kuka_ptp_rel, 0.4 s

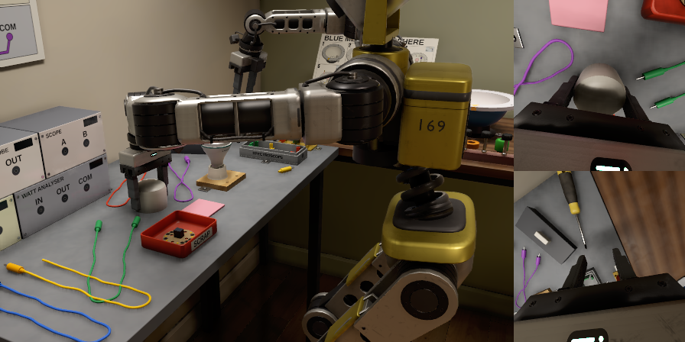R joints 124 68 -121 93 -87 80 43, 484 -418 154, 22 -8 -97, -35 -94 -1, 48. L joints 87 22 -97 77 -91 82 -139, 512 92 21, 0 0 -100, 24 97 0, 75. Torso joints 336. Base. Camera -81 1010 496, 32 -87 -36, -94 -34 -1

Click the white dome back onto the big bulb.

R: PTP_REL {A1 0.04, A2 0.07, A3 0.00, A4 0.07, A5 -0.03, A6 0.01, A7 0.01}
L: PTP_REL {A1 1.23, A2 0.26, A3 0.61, A4 0.58, A5 0.79, A6 1.27, A7 0.06}
L: GRIP(65.0)
